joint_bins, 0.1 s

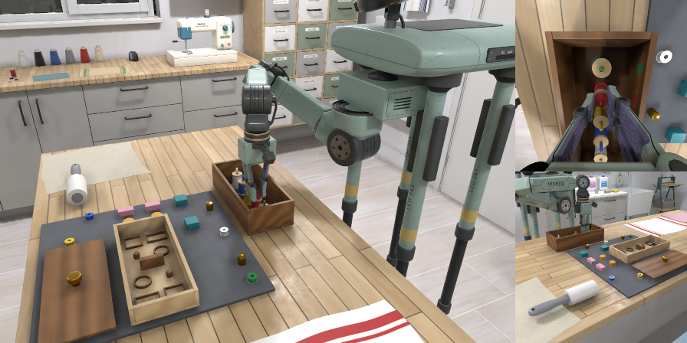R joints 75 107 -66 137 -61 93 -23, 516 -1 67, 0 0 -100, 100 0 0, 19. Torso joints 618. Base. Camera 871 841 585, -35 -82 -45, -92 39 0

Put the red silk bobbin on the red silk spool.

128 128 128 128 128 128 128 66 128 128 128 128
